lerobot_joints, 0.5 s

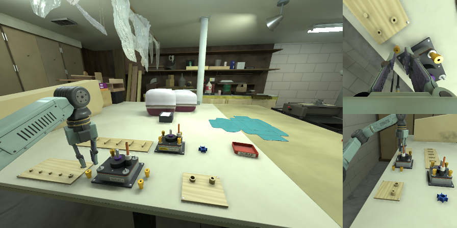R joints -60 113 67 83 68 114 -58, 706 122 75, 0 0 -100, 43 -90 0, 23. Torso joints 594. Base. Camera 243 -35 371, 89 -36 -28, -37 -93 0
{"j1.pos": -60.4, "j2.pos": 112.6, "j3.pos": 66.9, "j4.pos": 83.4, "j5.pos": 67.9, "j6.pos": 113.8, "j7.pos": -58.2, "grip.pos": 19, "t1.pos": 593.7, "forward.pos": 0.0, "left.pos": 0.0, "turn_left.pos": 0.0}

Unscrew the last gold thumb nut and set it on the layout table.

{"j1.pos": -57.4, "j2.pos": 113.4, "j3.pos": 67.0, "j4.pos": 81.3, "j5.pos": 68.0, "j6.pos": 114.6, "j7.pos": -5.8, "grip.pos": 19, "t1.pos": 593.6, "forward.pos": 0.0, "left.pos": 0.1, "turn_left.pos": 0.0}
